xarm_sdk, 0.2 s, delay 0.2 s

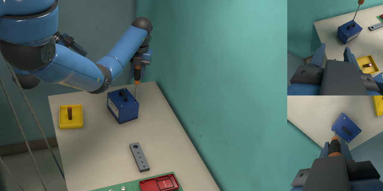R 500 182 241, 0 0 -100, -87 50 0, 30. L 313 403 211, 74 -37 -56, -51 -86 -10, 55. Base. Camera 65 -897 1076, 31 71 -63, 94 -34 9
right.set_servo_cartesian([499.9, 182.2, 241.0, -179.9, 0.1, -120.0])
right.set_gripper_position(273)
left.set_servo_cartesian([313.1, 403.3, 210.8, -169.8, -55.4, -39.1])
left.set_gripper_position(494)
base.move(0.0, 0.0, 0.0)

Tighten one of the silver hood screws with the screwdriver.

right.set_servo_cartesian([500.3, 182.1, 239.8, -179.9, 0.1, -125.5])
right.set_gripper_position(4)
left.set_servo_cartesian([313.4, 403.5, 210.7, -169.8, -55.4, -39.0])
base.move(-0.1, 0.0, 0.0)
